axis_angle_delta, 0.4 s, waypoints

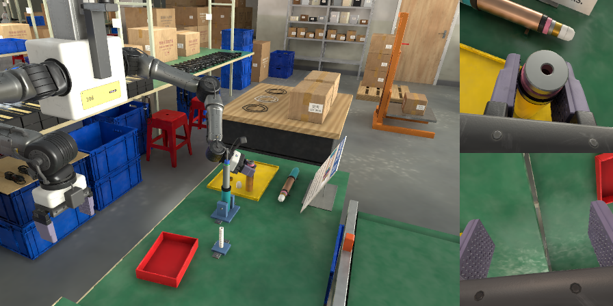R 478 -543 1034, 0 0 -100, 0 100 0, 94. L 667 190 849, 88 22 -42, 24 -97 0, 32. Base. Camera 1030 -935 1496, -34 83 -44, 92 40 3

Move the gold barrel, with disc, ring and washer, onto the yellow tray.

right position: 0.0 0.0 0.0
left position: 0.0 0.0 -0.7; gripper: 2.6
base: 0.0 0.0 0.0
